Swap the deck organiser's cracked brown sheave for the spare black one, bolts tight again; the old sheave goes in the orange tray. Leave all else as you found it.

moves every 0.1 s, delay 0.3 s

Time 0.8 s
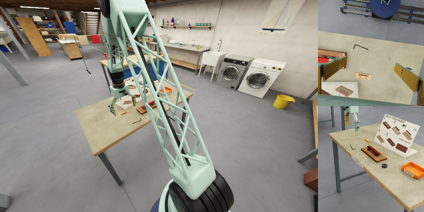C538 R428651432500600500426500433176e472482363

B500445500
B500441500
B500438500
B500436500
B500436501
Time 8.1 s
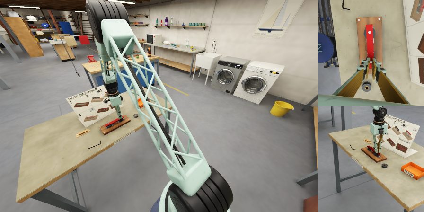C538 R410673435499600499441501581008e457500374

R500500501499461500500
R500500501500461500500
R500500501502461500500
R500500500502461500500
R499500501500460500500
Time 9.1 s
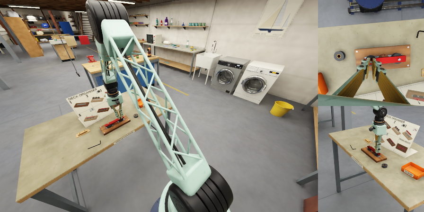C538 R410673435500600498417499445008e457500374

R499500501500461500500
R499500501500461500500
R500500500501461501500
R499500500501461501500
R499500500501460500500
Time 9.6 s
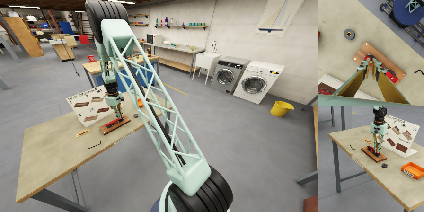C538 R410673435500600499478499403008e457500374

R499500500500460500500
R499500500500461500500
R500500500500461501500
R500500500501461501500
R500500500501461500500
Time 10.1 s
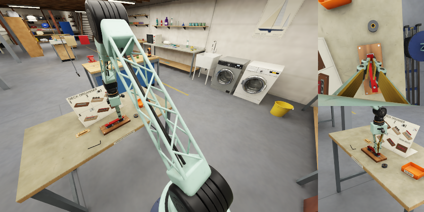C538 R410673435500600500551499414008e457500374

R499500500500460500500
R499500500500460500500
R500500500500466500500
R500500500501476500500
R500500500500486500510
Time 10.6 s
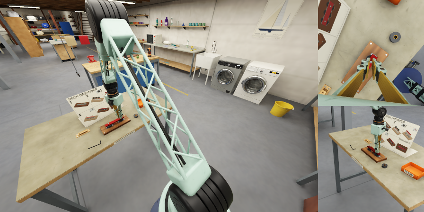C538 R410673435500600500596500473008e457500373

R499500500499494500508
hold
R500500500
R501500500500509500500
R500500500500524500500
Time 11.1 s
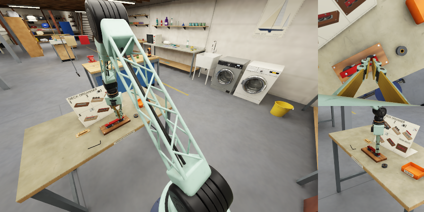C538 R409673435500600500599500514013e457500373

R500500500500536500500
R500500500500540500500
R500500500500539500500
R500500500500539500500
R500500500500539500500
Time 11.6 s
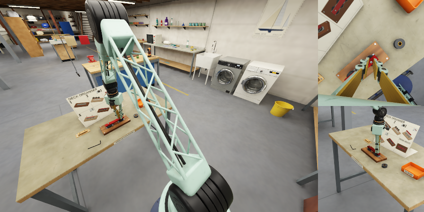C538 R409673435500600500598500481016e457500373

R500500500500540500500
R500500500500540500500
R500500500500540500500
R500500500500539500500
R500500500500539500500
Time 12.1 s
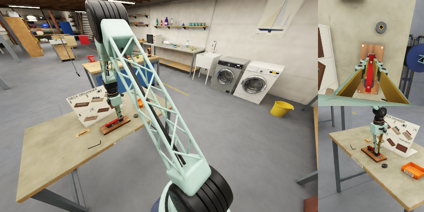C538 R409673435500600500558500419016e457500373

R500500500500539500500
R500500500500539500500
R500500500500539500500
R500500500499539500500
R500500500499540500500
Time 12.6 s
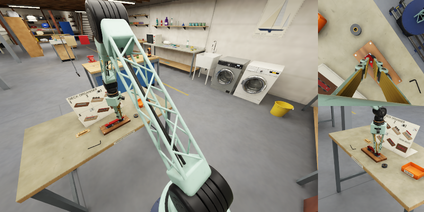C538 R409673435500600500486500401016e457500373

R500500500500540500500
R500500500500539500500
R500500500500539500500
R500500500500539500500
R500500499500539500500
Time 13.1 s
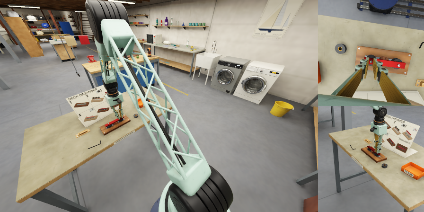C538 R409673435500600500421500439016e457500373

R500500500500540500500
R500500500500540500500
R500500500500539500500
R500500500500539500500
R500500500499540500500
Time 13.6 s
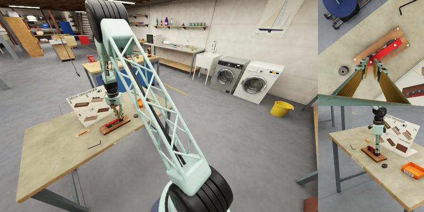C538 R409673435500600500401500510016e457499373

R500500500499539500500
R500500500500539500500
R500500500500539500500
R500500500500540500500
R500500501500539500500
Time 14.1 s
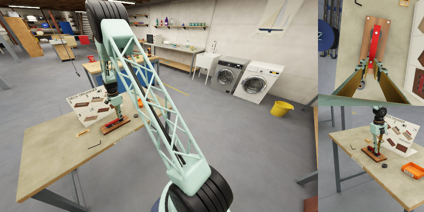C538 R409673435500600500435500576016e457500373

R500500500500539500500
R500500500500539500500
R500500500500530500500
R500500500500519500500
R500500500500510500500
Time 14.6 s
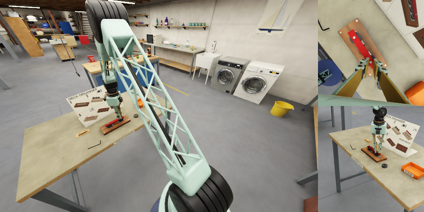C538 R409673435500600500506500600016e457500373

R500500500
hold
R500500500500499500483
R500500500
hold
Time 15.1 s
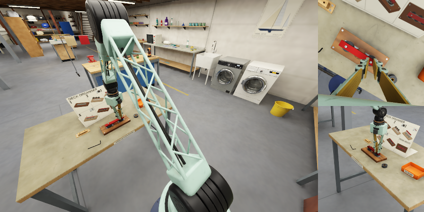C538 R409673435500600500539500592016e457500373

hold
hold
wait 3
R501499500
hold
hold
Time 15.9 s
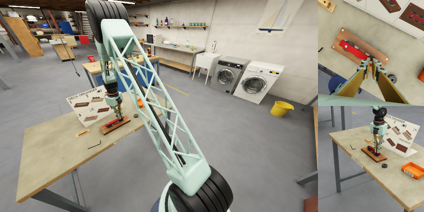C538 R409673435499600500538500592008e457500373

R501499500500483500500
R501499500500466500500
R501499500500461499500
R500499500500460499500
R500499500500460500500
R500499500500460501500
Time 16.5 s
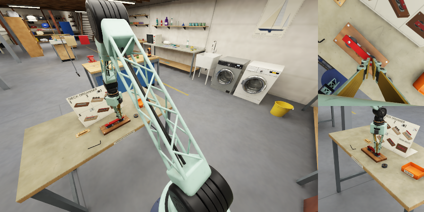C538 R410673435499600500514500599008e457499373

R500499501500461500500
R500499501501461499500
R500499501501460500500
R500499501500461501500
R500499501500461500500
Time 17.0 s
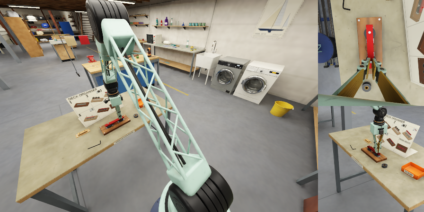C538 R410673435499600499441500581007e457500374

R500499501501460499500
R500499501501460500500
R500499501500461501500
R500500501500461501500
R500500501501461500500
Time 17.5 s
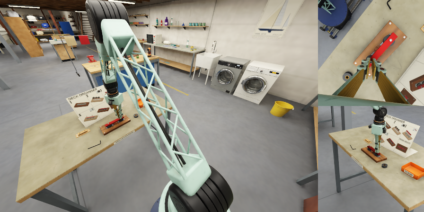C538 R410673435500600500402500518007e457500373

R500500501501461499500
R500500501501461500500
R500500501501461501500
R500500501501461501500
R499500501500460499500
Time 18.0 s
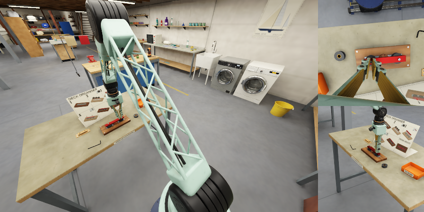C538 R410673435500600499416500445007e457500374

R499500501500460499500
R500500501501461500500
R500500500501461501500
R500500500501461501500
R500500501500461500500
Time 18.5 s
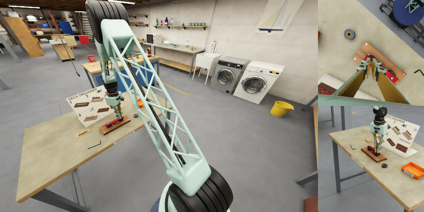C538 R410673435501600499478499402007e457500374

R500500501500461500500
R500500500500461500500
R500500500501460500500
R500500500501460500500
R500500500500461500500
